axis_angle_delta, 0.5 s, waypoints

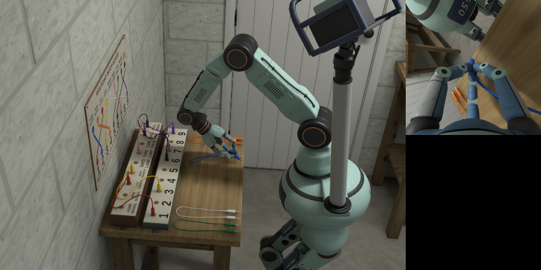R 265 -113 46, -71 1 -71, 71 -1 -71, 3, tips 0 -12 147, 7 3 147, -7 2 146. Base. Camera 253 1469 1239, 7 -82 -57, -100 -9 2

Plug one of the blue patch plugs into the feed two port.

position: 0.0 0.0 1.5; rotation: 0.11 0.98 -0.14 0.2; gripper: 0.0; thumb: 0.0 1.0 -0.4; index: -0.5 -0.1 -0.3; middle: 0.4 -0.7 -0.3
base: 0.0 0.0 0.0
